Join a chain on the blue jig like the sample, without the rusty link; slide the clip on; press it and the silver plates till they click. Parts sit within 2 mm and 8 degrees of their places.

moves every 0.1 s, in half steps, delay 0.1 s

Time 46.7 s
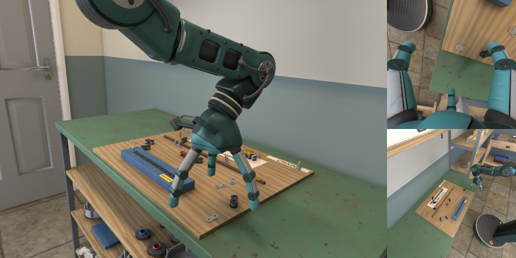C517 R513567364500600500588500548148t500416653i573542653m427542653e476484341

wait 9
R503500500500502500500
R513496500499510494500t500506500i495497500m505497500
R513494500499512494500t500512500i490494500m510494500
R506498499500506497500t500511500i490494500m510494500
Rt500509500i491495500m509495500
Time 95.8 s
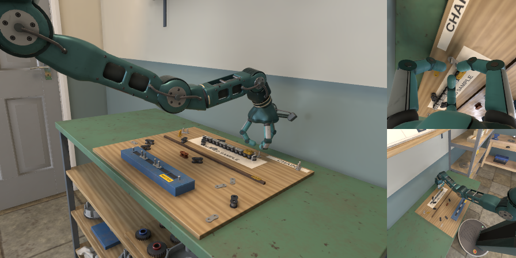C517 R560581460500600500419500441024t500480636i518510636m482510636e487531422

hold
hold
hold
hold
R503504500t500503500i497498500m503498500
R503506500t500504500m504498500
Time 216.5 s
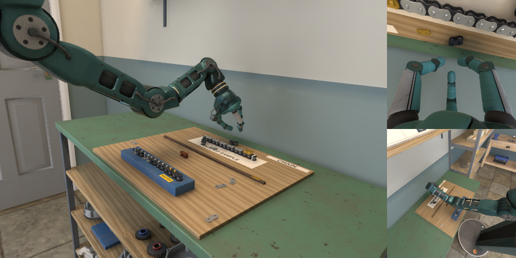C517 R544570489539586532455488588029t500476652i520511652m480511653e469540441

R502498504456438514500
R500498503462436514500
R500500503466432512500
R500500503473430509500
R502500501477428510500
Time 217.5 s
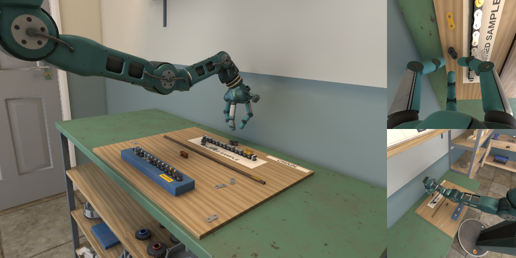C517 R543571490501600501401501489029t500477652i520512652m480511653e477523444

R500534500
R500538500
R500530500500500500500
R500514500
hold
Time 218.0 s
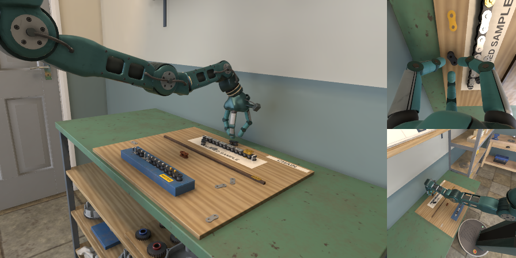C517 R543579490500600500401500485029t500477652i520512652m480511653e477524443

hold
R499512502
R500524503501502498500
R500526500
R500524500500502500500
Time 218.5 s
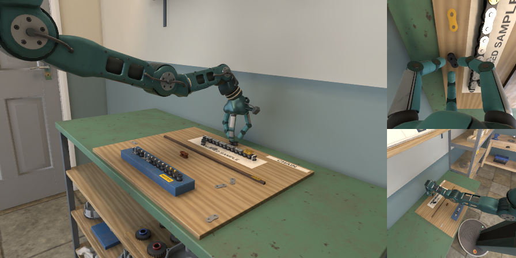C517 R543583490500600500401500486029t500477652i520512652m480511653e476525443

R500520500
R502512501
hold
hold
hold
Rt500505500i496498500m505497500
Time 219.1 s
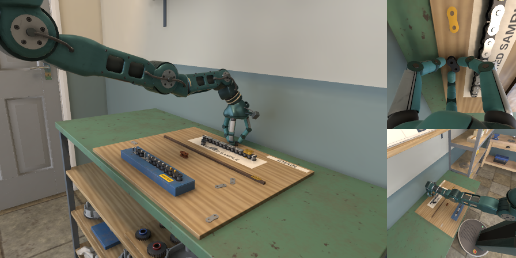C517 R544586490500600500401500486029t500477652i520512652m480511653e477523444

hold
Rt500505500i496498500
Rt500501500i499499500m502499499
Rt500504498i495497497m506497497
Rt500505497i492496496m508496496
hold
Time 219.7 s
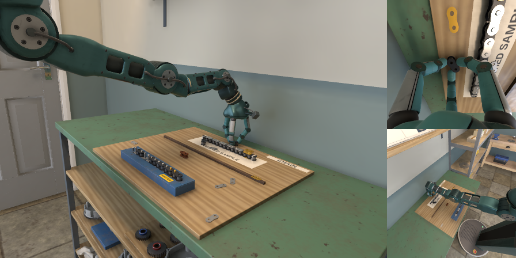C517 R543586490500600500401500486022t500481653i518510653m484509653e477523444

Rm506497497
Rt500503499i494497497m504498498
Rt500502500i495497498m503499499
hold
R500496500i494496497
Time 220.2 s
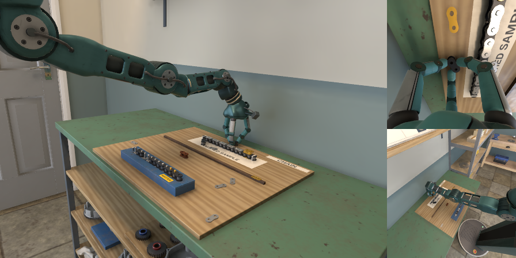C517 R543586490500600500401500486021t500482652i518510652m485509652e477523444

R498488499t500502499e498496499
R498478499e498482499
R500466500e500466500
R500456500e500462500
R500448500e500462500
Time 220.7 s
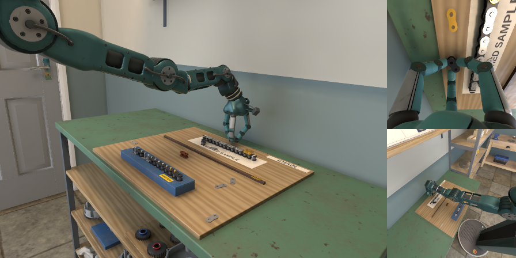C517 R543581490500600500401500486021t500482652i518510652m485509652e477519443

R500454500e500462500
R500460500m504499499e500462500
R500462500m504499499e500462500
R500462500m504499498e500464500
R500466500m504499498e500464500
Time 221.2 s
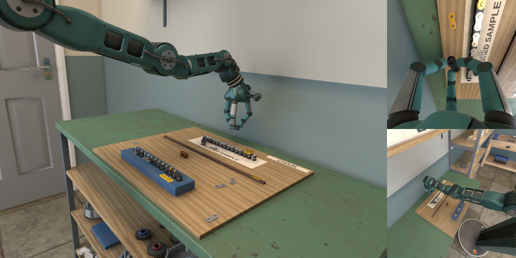C517 R543569490500600500401500486021t500482652i518510652m485509653e477509443

R500466500m504499498e500466500
R500464500m504500499e500466500
R500466500m504500499e498466499
R500466500m504500499e498466499
R498466499i494496497m504500498e500466500
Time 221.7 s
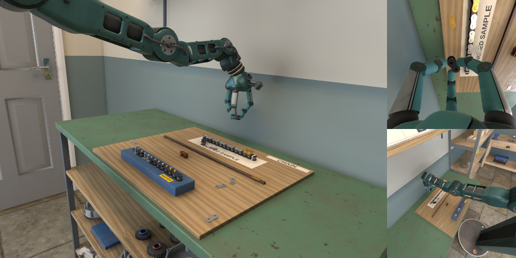C517 R544559490500600500401500486021t500482652i518510652m485509652e477499443

R500464500i494496497m504500498e500462500
R500464500m504500498e500464500
R500464500m504500499e500466500
R500468500m504500499e500466500
R500468500m504500499e500466500
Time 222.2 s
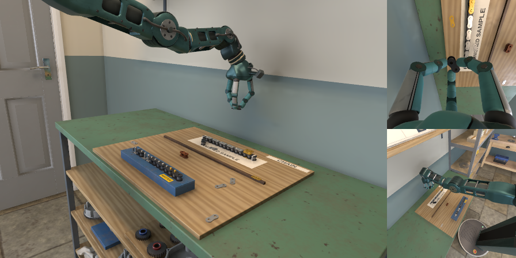C517 R543549490500600500401500486021t500482652i518510652m485509652e477489443

R500466500m504500499e498466499
R500468500m504500499e500464500
R498478499m504500499e500464500
R500488500m504500499e498474499
Rm504500499
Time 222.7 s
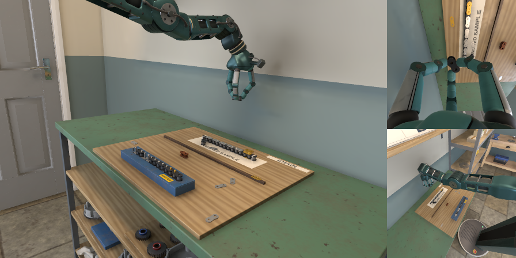C517 R543541490500600500401500486021t500482652i518510652m484509652e477480443

Rm504500499
Rm504500499
Ri494496497m504500498
R498498499m504500498
R489502491500502500500m504500499
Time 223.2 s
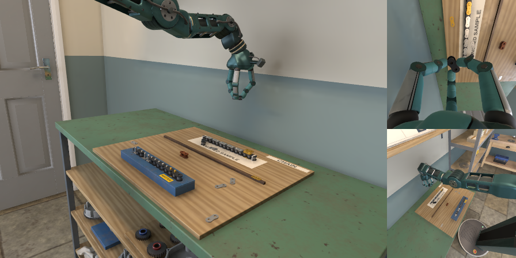C517 R543541490500600500401500486021t500482652i518510652m484509652e477478443

R473510482500504500500m504500499
R454520467500508500500i493495497m505500499
R438526455500512500500t500503499i493495497m506499498
R429528448500514500500t500504498i492495496m506499497
R419532441499516502500m506499497
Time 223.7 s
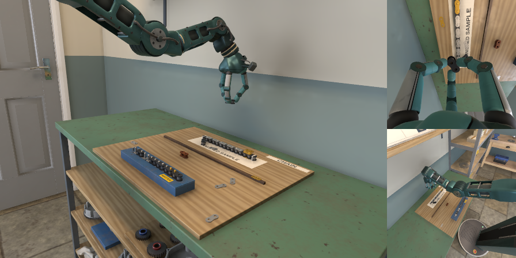C517 R532545482501600501400501494021t500482652i518510652m485509652e465505435

R410538433499518502500i493495497m506500498
R405540430499520502500i493495497m505500498
R405540430499520502500i493495497m505500499
R408540429499518502500i493495497m506500498
R405542430499518502500i493495497m506500498
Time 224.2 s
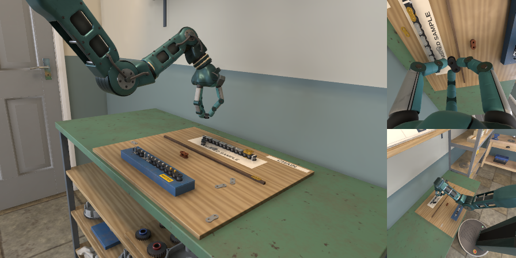C517 R510554465501600501400501509020t500482652i518510652m485509652e450523423

R405542430499520502500i493495497m506500498
R405540430499520502500i492495496m506500498
R408540432499518502500i492495496m506500498
R412540435498518503500m506500498
R421534442499516502500i493495497m506500498
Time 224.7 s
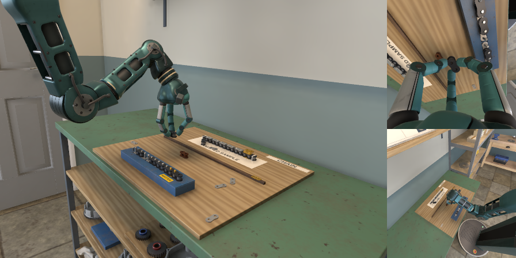C517 R485565445501600501404501526020t500482652i518510652m485509652e428536404

R437526454499512502500i493495497m506500498
R459520468499508502500t500502499i494496497m504501498
R478516483t500501500i495496498m503501499
R490510493i494496497m503501499
Ri493495497m504501499
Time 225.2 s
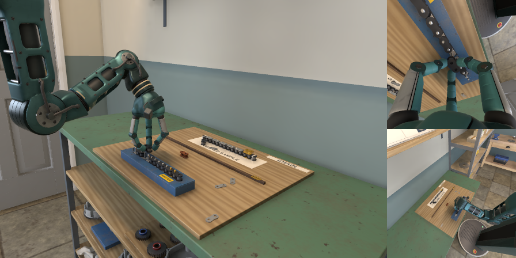C517 R470573434501600500407501536021t500482652i518510652m485509652e417538390

Ri493495497m504500499
Ri493495497m504500499
Ri494496497m504500499
Ri494496497m504500499
R500502500i494496497m504500499
R500508500i494495497m504500499
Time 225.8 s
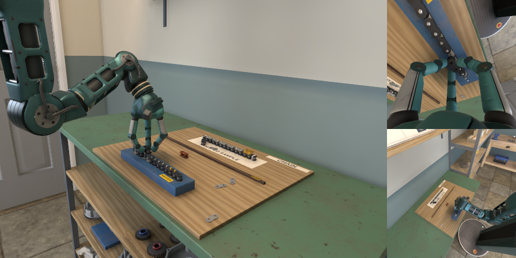C517 R470573434500600500407500536021t500482652i518510652m484509652e417538390

R498512499i494495497m504500499
R498516499i494495497m504500499
R500518500i494495497m504500499
R500516500t500502499i494495497m504500499
R500514500i494495497m504500499
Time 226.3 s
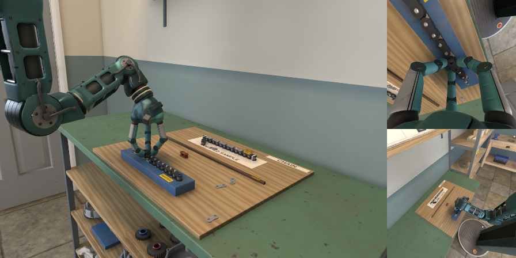C517 R469576434500600500407500536021t500482652i518510652m485509652e416538389

R500510500i494495497m504500499
Ri496497498m503500499
Rt500501500i499499500m501500500
Rt500499500i501500500m499500500
Rt500498500m499501500
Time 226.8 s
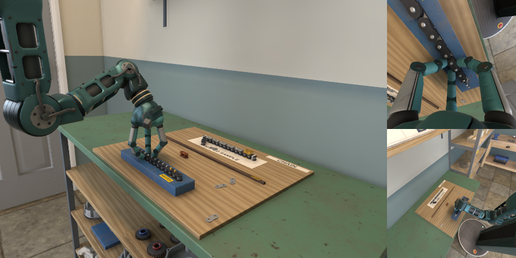C517 R469579434500600500407500536022t500482652i518511652m484509653e415538388

Rt500497500i501501500m498501500
Rt500497500i502501500m497502500
hold
Rm497502500
Rt500499500i499500500
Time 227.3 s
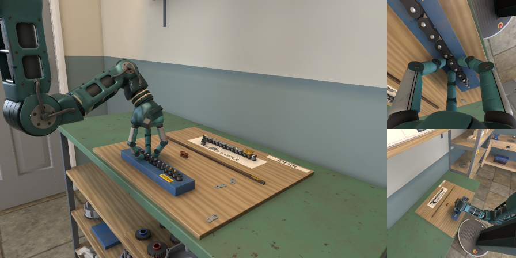C517 R469578434500600500407500536028t500478652i521512653m481511653e415538388

hold
hold
R500478500
R505458504500498500500t500498500i502501500m499501500
R520466523500496500500
R536484545500496500500
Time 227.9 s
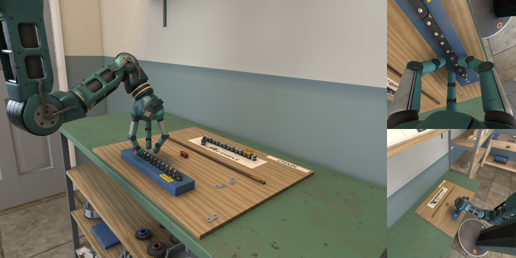C517 R470573435501600500406500535031t500476652i521512653m479512653e416538389

R556496571501494498500
R572502590501492498500
R578502598503494500500
R578500598504496498500
R578498598504496495500
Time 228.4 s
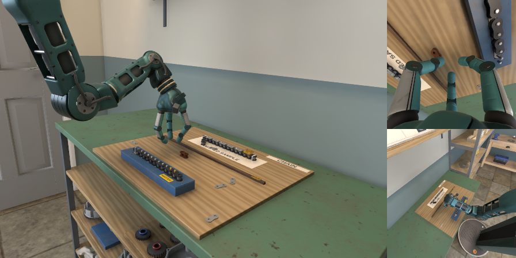C517 R488572457501600501404500530033t500475652i522513653m479512653e430534408

R577498597504496495500
R577500597505496496500
R573502592505496496500
R563510576
R547522557502498497500
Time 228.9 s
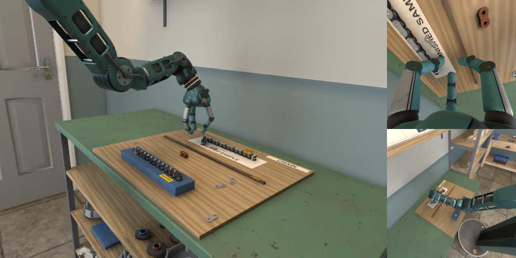C517 R508573483503600504403502526033t500475652i522513653m479512653e448520431

R526528532
R507528513
R500518503
hold
hold
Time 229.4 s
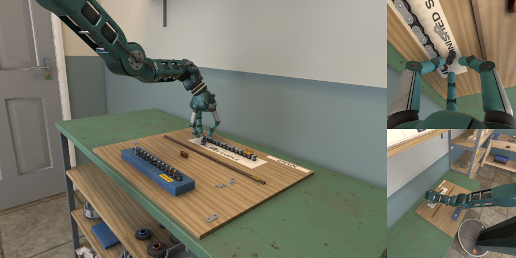C517 R513578489504600505403502525033t500475652i522513653m479512653e454510439

hold
R500514500
R500526500500498500500
R500526500
R500524500
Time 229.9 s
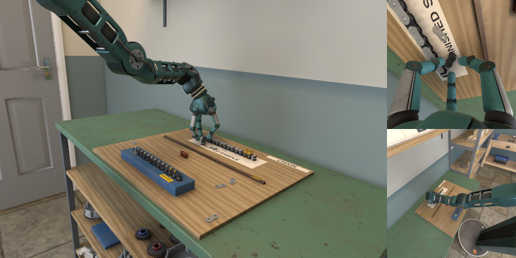C517 R513582489504600505403503524033t500475652i522513653m479512653e454510439

R500518500
R500512500
hold
hold
hold
Rt500505500i495497500m505497500
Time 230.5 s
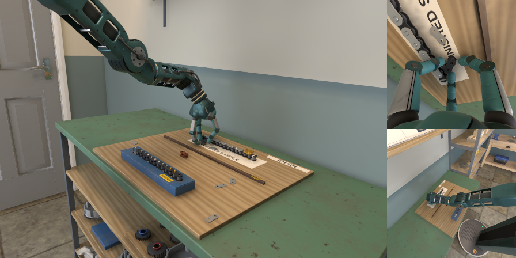C517 R513585489504600505403503524033t500475652i522513653m479512653e455508440

hold
Rm505497500
Rt500505500i495497499m505497499
Rt500500501i495497500m501499499
Rt500501500i499499500m502499499
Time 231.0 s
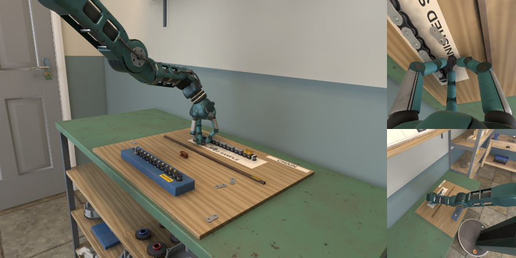C517 R513585489504600505403503524023t500480653i517510653m483510653e455508440

Rt500504498i495497498m506496497
Rt500506497i495497497m508495497
Rt500505497i496498497m506496497
Rm505497498
Rt500505498i497498498
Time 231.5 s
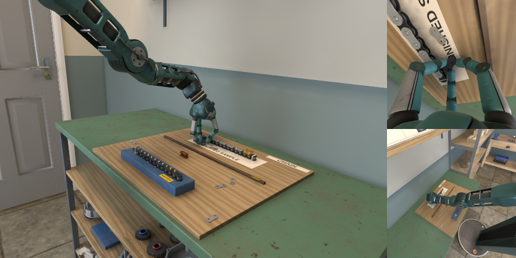C517 R513586489504600505403503524021t500480652i515509652m484509652e455508440

hold
hold
R500492500m505496498
R500480500i497497499m505496498
R497458498t500506498i497497499m505496498
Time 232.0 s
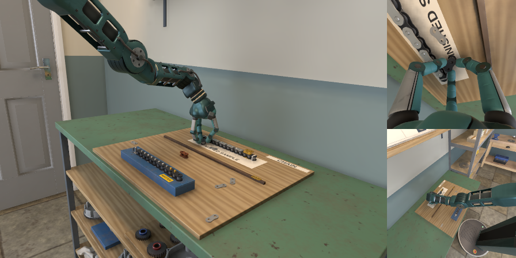C517 R513584489504600505403503524021t500480652i515509652m484509653e455509440

R488440493500496500500i496497498m505496497
R465448476499488502500i496497498m505495497
R445464460499480502500i495496498m506495497
R427480447499472502500t500507497i496496498m505495497
R413492439499468502500i496496498m505495497
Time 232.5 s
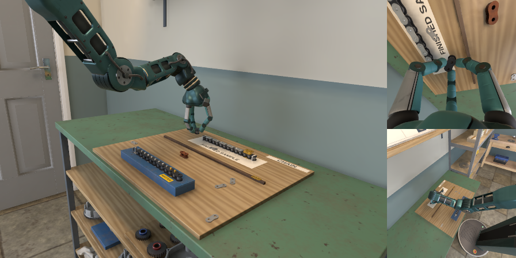C517 R504572483503600505401503514020t500480653i515509652m485509652e447520431

R406500433499464502500t500506497i496496498m505495497
R404502431499462502500i496496497m505495497
R406502433500462500500i496496497m505495497
R406502433500462500500i497496498m505495498
R407502434499462502500i497496499m505495498
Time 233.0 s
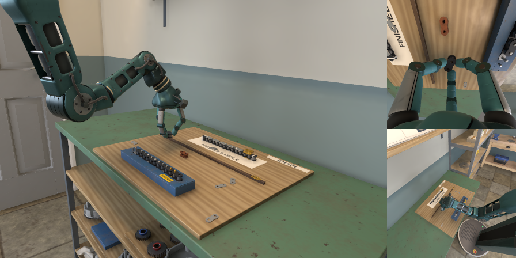C517 R476572462502600506403503476020t500480652i515509651m485509652e424536402

R410502436499462502500i497496499m504495498
R420502443499464502500i497496498m504494497
R435500453500470503500i497496498m504494497
R454502467500478503500i497496498m504494497
R472506481499486502500i498496498m504494497
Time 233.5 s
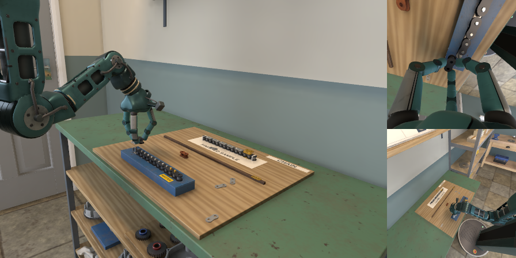C517 R457572449500600506414503450020t500480652i515509652m485509652e413538384

R487506490500492500500i498496498m504494497
Ri498496498m504494497
R500500500i498496499m504494498
Ri498496499m504494498
Ri498496499m503494498
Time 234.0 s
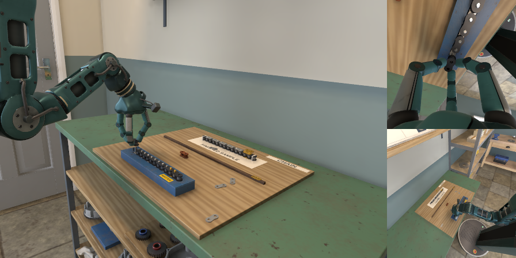C517 R455572447499600506416503445020t500480652i515509652m485509652e411537379

R500502500t500507497i498496498m504494497
R500504500500502500500i498496498m504494497
R498506499i498495498m504494497
R499508502i498495499m504494498
R500508500i498495499m504494498
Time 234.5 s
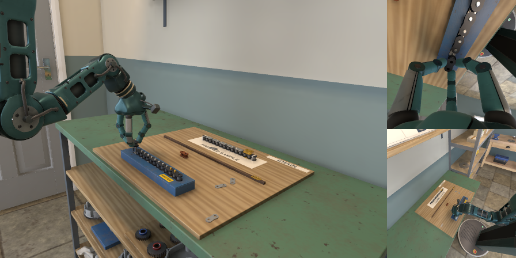C517 R455573447499600506416503446020t500480652i515509652m485509652e411537379

R500508500i498495499m504494498
R500506500i498495498m504494497
Ri498495498m504494497
R500500500i498495498m504494497
Ri498495499m504494498
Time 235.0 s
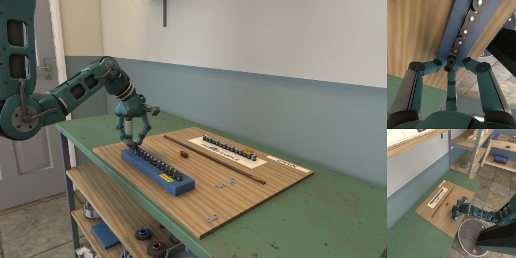C517 R455575447499600506416503446020t500480652i515509652m485509652e410537378

Ri498495499m504494498
R500504500i498495499m504494498
R500510500i498495498m504494497
R500514500i498495498m504494497
R500516500i498495498m504494497
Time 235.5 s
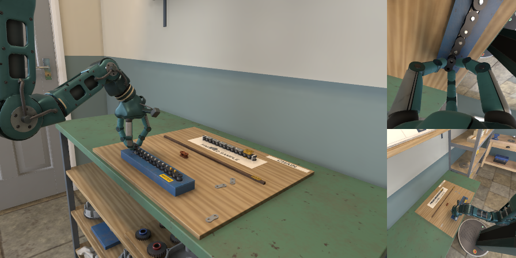C517 R455576447499600506416503446020t500480652i515509652m485509653e410537378

R500512500i498495498m504494497
Ri498496499m503495498
Rt500503499i499498499m502497499
Rt500499500i500500501m500500501
Ri501500500m499500500
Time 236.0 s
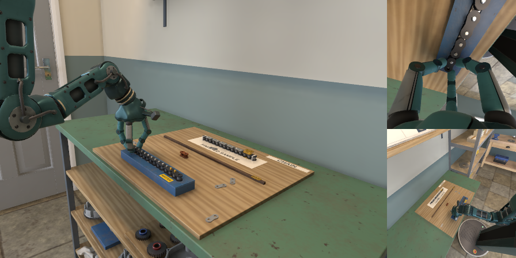C517 R455578447499600506416503446021t500479652i515509652m484509653e410537377

Rt500498500i502501500m499501500
R500500500i502501499m498501499
Rt500498500
Rt500499500i503502500m497502500
hold
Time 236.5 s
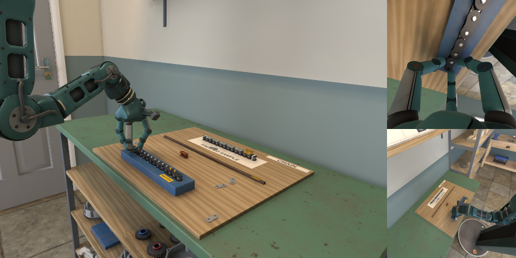C517 R455578447499600506416503446027t500476652i518510652m482510652e410537377

hold
hold
R500486500
R500470500
R500462500
R500466500
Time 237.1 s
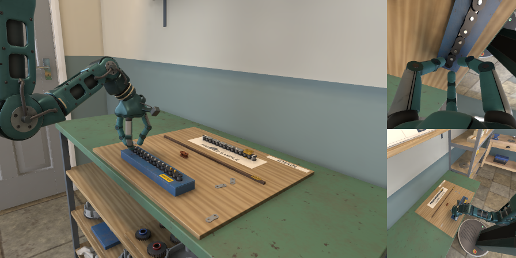C517 R455573447499600506416503446029t500476652i520511652m480511653e411537379

R500480500
hold
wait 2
Rt500497501i503502501m497502501
Rt500483505i516509505m484509504
Rt500463505i534520505m466520504
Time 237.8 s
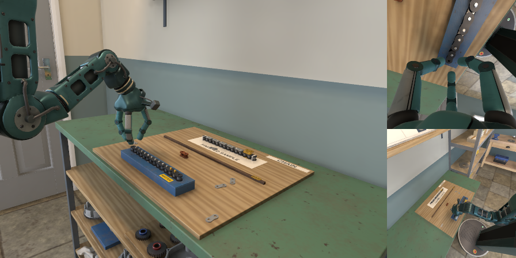C517 R455571447499600506416503446033t500475653i521512653m479512653e411537379

Rt500451501i545526500m454526500
Rt500458496i539523496m461523496
Rt500473495
Rt500486496
Rt500494498i503502498
